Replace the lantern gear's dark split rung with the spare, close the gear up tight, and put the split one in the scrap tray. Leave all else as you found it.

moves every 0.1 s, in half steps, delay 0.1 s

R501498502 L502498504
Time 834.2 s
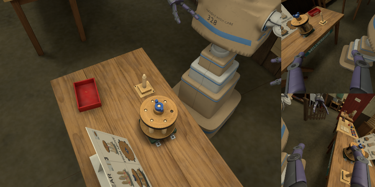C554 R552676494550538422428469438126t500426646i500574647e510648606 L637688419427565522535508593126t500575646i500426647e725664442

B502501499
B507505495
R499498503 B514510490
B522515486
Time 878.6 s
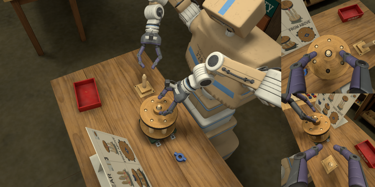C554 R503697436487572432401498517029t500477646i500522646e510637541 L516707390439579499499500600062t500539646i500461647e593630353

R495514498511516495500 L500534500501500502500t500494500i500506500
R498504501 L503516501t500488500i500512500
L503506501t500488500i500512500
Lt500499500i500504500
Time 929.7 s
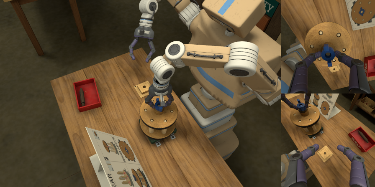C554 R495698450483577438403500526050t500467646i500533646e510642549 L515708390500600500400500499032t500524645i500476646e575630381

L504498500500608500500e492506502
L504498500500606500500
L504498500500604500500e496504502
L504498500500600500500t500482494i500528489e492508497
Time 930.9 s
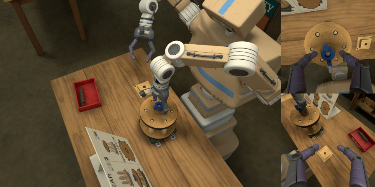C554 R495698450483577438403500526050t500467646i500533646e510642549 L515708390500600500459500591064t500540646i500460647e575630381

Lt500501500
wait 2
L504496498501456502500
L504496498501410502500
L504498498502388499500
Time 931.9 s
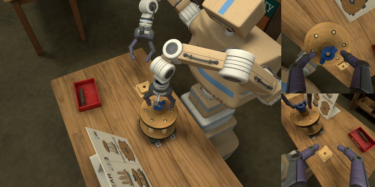C554 R494698450483577438403500526050t500467646i500533646e510642549 L515707390500600500401500512067t500542646i500458646e572634378

L504500500500386500500e495504504
L504498500500388500500e500500504
L504498498500388500500e495502504
L504498498500386500500e495504504
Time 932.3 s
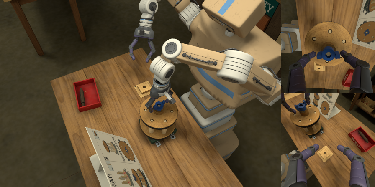C554 R495698450483577438403500526050t500467646i500533646e510642549 L515707390500600500424500435067t500542646i500458646e571635378

L504498498500386500500t500496500i500505500e497504504
L504498498500384500500t500493499i500511499e497502504
L504498498500388500500t500496500i500504500e496502502
L504498500500388500500t500490499i500514498e496504502
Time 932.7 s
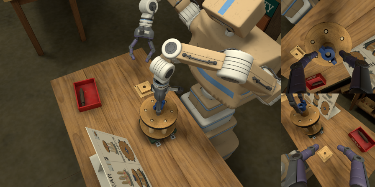C554 R495698450483577438403500526050t500467646i500533646e510642549 L515707390500600500497500400056t500537646i500465646e571634378

L504498500500388500500t500501500i500498500e497502504
L502498499500386500500e497504504
L502498499500394500500i500493501e497504504
L504498498500434500500
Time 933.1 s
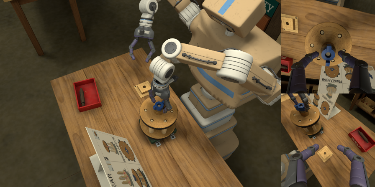C554 R495698450483577438403500526050t500467646i500533646e510642549 L514707390500600500571500430055t500537646i500465646e571634378

L504498500501474502500
L504498500
Lt500494500i500506500
Lt500488500i500512500
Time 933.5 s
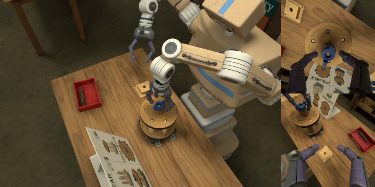C554 R495698450483577438403500526050t500467646i500533646e510642549 L515707390500600500584500446057t500537646i500463646e571635378

Lt500488500i500512500
Lt500499500i500502500
Lt500493498i500512497
Lt500482494i500525491
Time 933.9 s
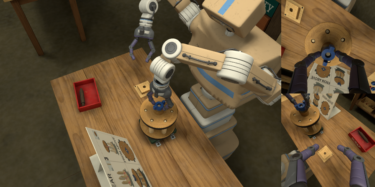C554 R495698450483577438403500526050t500467646i500533646e510642549 L515707390500600500584500445038t500528646i500473646e571635378

Lt500472489i500538482
Lt500473489i500538481
L504498498500508500500
L504498498500544500500i500537482
L502498499500582500500t500475490i500536483
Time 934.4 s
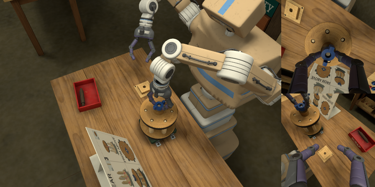C554 R495698450483577438403500526050t500467646i500533646e510642549 L515707390500600500583500443030t500524645i500477646e571635378

L502498499500602500500t500476490i500535483
L504498498500604500500
L504498498500606500500i500534484
L504498498501608502500t500477491
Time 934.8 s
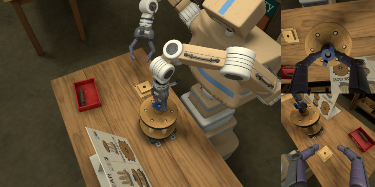C554 R495698450483577438403500526050t500467646i500533646e510642549 L515708390500600500530500405030t500524645i500477646e573632379

L504498500501606502500
L504498500500608500500e501498506
L502498499500606500500
L502498499501606502500e496504502
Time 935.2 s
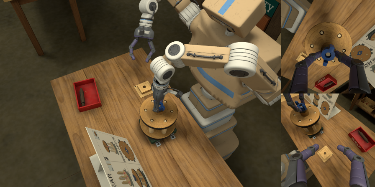C554 R495698450483577438403500526050t500467646i500533646e510642549 L515708390500600500454500411030t500524645i500477646e575630381

L504498500501606502500e495506498
L503498501500606500500
L503498501500608500500e495502503
L504498500501606502500e495504498
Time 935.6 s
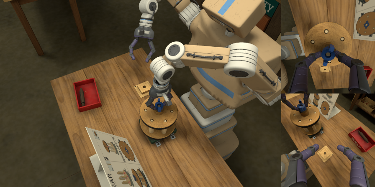C554 R494698450483577438403500526050t500467646i500533646e510642549 L515708390500600500405500469030t500524645i500477646e575630381

L504498500501606502500
L504498500500608500500e496504502
L504498500500608500500e491506500
L504498500500606500500
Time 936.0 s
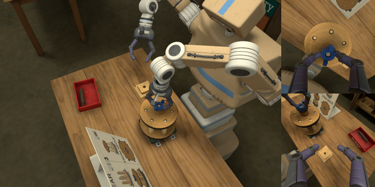C554 R495698450483577438403500526050t500467646i500533646e510642549 L515708390500600500411500545030t500524645i500477646e575630381

L504498500500606500500e496504502
L504498500500606500500e493508499
L504498500500608500500e494506496
L504498500501608502500i500533485
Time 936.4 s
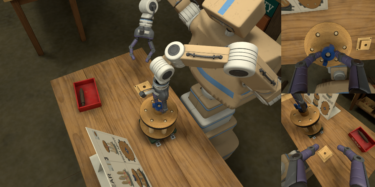C554 R494698450484577438403500526050t500467646i500533646e510642549 L515708390500600500467500594030t500524645i500477646e575630381

L504498500502606499500e499500503
L504498498500600500500t500483494i500526490
L504498498500564500500t500494499i500509498
L504498498500524500500t500501500i500499500
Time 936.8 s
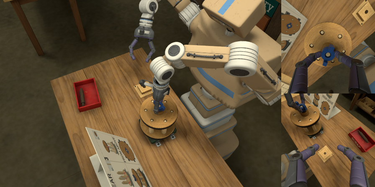C554 R494698450483577438403500526050t500467646i500533646e510642549 L514708390500600500541500591030t500524645i500477646e576629381

Lt500503500i500497500
Lt500505500i500496500
Lt500517500i500483500
hold
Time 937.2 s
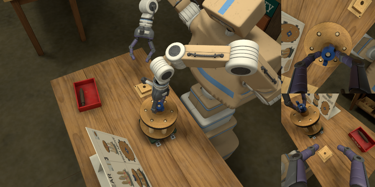C554 R495698450483577438403500526050t500467646i500533646e510642549 L515708390500600500551500586037t500527645i500473646e576629382

Lt500510500i500489500
hold
hold
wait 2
L504498500500456500500
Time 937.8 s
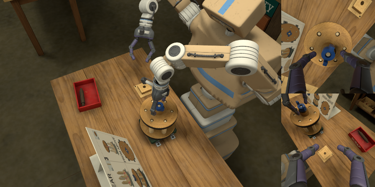C554 R495698450483577438403500526050t500467646i500533646e510642549 L515708390500600500551500586066t500542646i500459646e576629382

L504498500500412500500
L502496499500392500500
L502498499500392500500
L504498500500392500500
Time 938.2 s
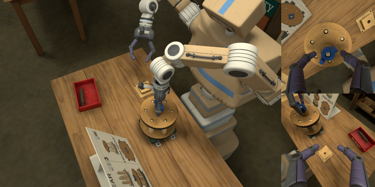C554 R495698450483577438403500526050t500467646i500533646e510642549 L515708390500600500502500600066t500542646i500459646e574631380

L504498500500390500500
L504498500500390500500
L504498498500390500500
L504498498499392498500e491510504
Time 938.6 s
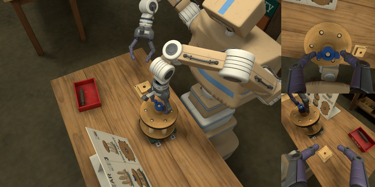C554 R495698450483577438403500526050t500467646i500533646e510642549 L515708390500600501430499571066t500542646i500459646e572634377

L504498500499390498500e496502511
L504498500500392500500
L504498500500390500500e496504502
L504498498500392500500e497500508
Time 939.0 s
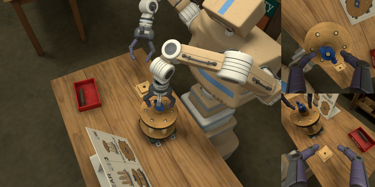C554 R495698450483577438403500526050t500467646i500533646e510642549 L515708390500600500400500500066t500542646i500459646e571635377

L504498498499390498500e498500510
L504496500500388500500e496502506
L504498500500390500500e497502504
L504498498500392500500e497502504
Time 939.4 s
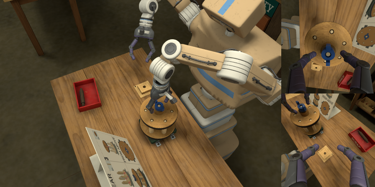C554 R495698450483577438403500526050t500467646i500533646e510642549 L515708390500600500431500428066t500542646i500459646e571635378

L504498498500388500500e497502504
L504498498500390500500e495504503
L504498500500390500500e495504503
L503498501500390500500e495504504
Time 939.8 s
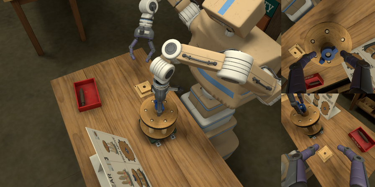C554 R495698450483577438403500526050t500467646i500533646e510642549 L515708390500600500502500400066t500542646i500459646e571635378

L503498501500392500500e497502504
L504498498500388500500e499502503
L504498498500390500500e499502503
L504498498500392500500e498504501
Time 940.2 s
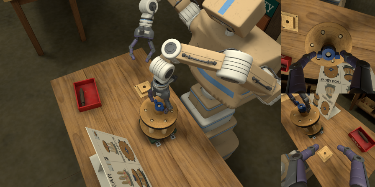C554 R495698450483577438403500526050t500467646i500533646e510642549 L515708390500600500574500433066t500542646i500459646e571635378

L504496498500390500500t500496500i500504500e496504500
L504498500500390500500t500492499i500511499e496504502
L504498500501398502500t500497500i500503500
L504498500501436502500t500491499i500513498
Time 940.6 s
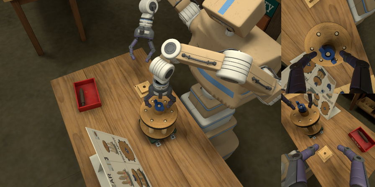C554 R495698450483577438403500526050t500467646i500533646e510642549 L515708390501600500600499506058t500538646i500463646e571635378

L504498498500474500500t500501501i500497501
hold
Lt500496501i500504501
Lt500488500i500512500
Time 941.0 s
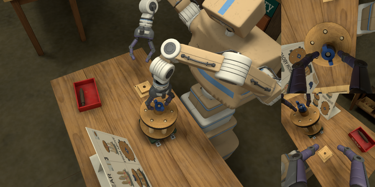C554 R495698450483577438403500526050t500467646i500533646e510642549 L515708390500600500594500535053t500536646i500466646e570636377

Lt500488500
Lt500496499i500506499
Lt500488496i500519494
Lt500478491i500532486
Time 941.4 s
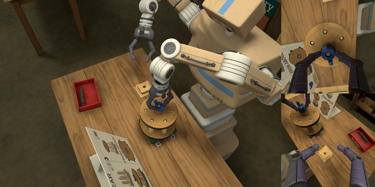C554 R495698450483577438403500526050t500467646i500533646e510642549 L515708390500600500594500534033t500525646i500476646e570636377

L504498500500508500500t500475490i500536483
L504498500500542500500t500475490
L504498500501580502500t500476491i500534485e510484511
L504498498501602502500t500478491i500533485
L504496498500604500500t500478492i500531486
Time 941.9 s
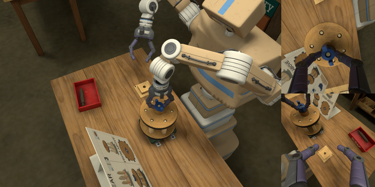C554 R495698450483577438403500526050t500467646i500533646e510642549 L515708390500600500600500505030t500524645i500477646e571634378

L502496499500606500500t500479492i500531487
L503498501500606500500t500480492i500530487
L504498500500604500500t500480493i500529488
L504498500500608500500
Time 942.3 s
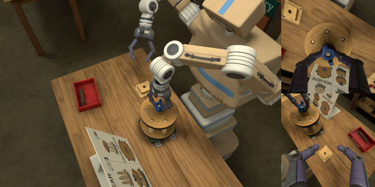C554 R495698450483577438403500526050t500467646i500533646e510642549 L515708390500600500576500435031t500524645i500477646e574631380

L504496498500608500500e498502501
L504498498501604502500i500528488
L504498498501606502500t500481493e495504498
L504498500500606500500
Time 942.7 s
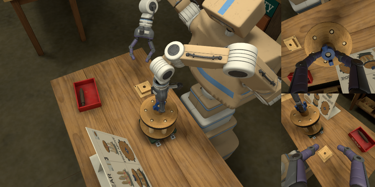C554 R494698450483577438403500526050t500467646i500533646e510642549 L515708390500600500508500400031t500524646i500477646e575630380

L503498501500604500500e495504504
L503498501500606500500i500527489e494506501
L504498498500606500500
L504498500500606500500e496502502
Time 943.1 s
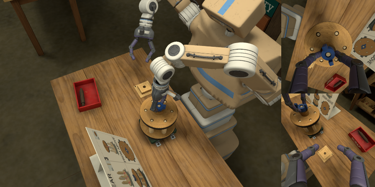C554 R495698450483577438403500526050t500467646i500533646e510642549 L515708390500600500437500423031t500524646i500477646e575630381

L503498501500604500500e493506499
L503498501500606500500
L504496500500606500500e496504502
L504496500501606502500
